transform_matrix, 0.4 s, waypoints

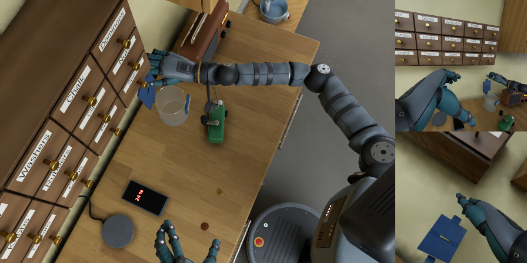R 699 -183 246, 72 21 -66, 64 19 75, 0, tips 65 96 79, 23 81 105, 5 84 111, -14 78 105, -32 69 91. L 395 165 396, 37 -70 -61, -90 -11 -41, 96, tips 15 12 123, 21 -106 124, 4 -106 125, -13 -107 122, -28 -104 102. Camera 335 171 1170, 18 -27 -95, -91 -42 -5
right matrix: -0.280 0.636 0.719 0.699 0.960 0.185 0.210 -0.183 0.001 0.749 -0.662 0.246; gripper: 0.000; thumb: 0.065 0.096 0.079; index: 0.023 0.081 0.105; middle: 0.005 0.084 0.111; ring: -0.014 0.078 0.105; little: -0.032 0.069 0.091
left matrix: -0.224 -0.903 0.366 0.395 -0.707 -0.108 -0.699 0.165 0.671 -0.415 -0.615 0.396; gripper: 0.096; thumb: 0.015 0.012 0.123; index: 0.021 -0.106 0.124; middle: 0.004 -0.106 0.125; ring: -0.013 -0.107 0.122; little: -0.028 -0.104 0.102

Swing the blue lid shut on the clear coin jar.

right matrix: -0.278 0.654 0.703 0.737 0.960 0.192 0.202 -0.172 -0.003 0.732 -0.681 0.225; thumb: 0.064 0.097 0.079; middle: 0.004 0.084 0.111; ring: -0.014 0.079 0.106; little: -0.032 0.068 0.091
left matrix: -0.225 -0.903 0.366 0.395 -0.707 -0.107 -0.699 0.166 0.671 -0.416 -0.614 0.396
